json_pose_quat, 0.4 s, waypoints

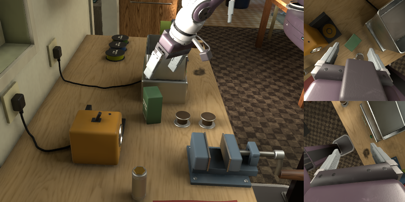R 407 -111 255, 1 37 -93, 95 -30 -11, 94. L 597 177 180, 35 -23 -91, -70 -71 -8, 91. Camera 620 964 556, 0 -85 -53, -100 -3 4
{"right": {"position": [0.407, -0.111, 0.255], "rotation": [0.149, -0.798, -0.573, -0.114], "gripper": 0.094}, "left": {"position": [0.597, 0.177, 0.180], "rotation": [0.042, 0.900, -0.379, 0.210], "gripper": 0.091}}

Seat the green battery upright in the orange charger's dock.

{"left": {"position": [0.623, 0.163, 0.157], "rotation": [0.153, 0.817, -0.488, 0.266], "gripper": 0.089}}
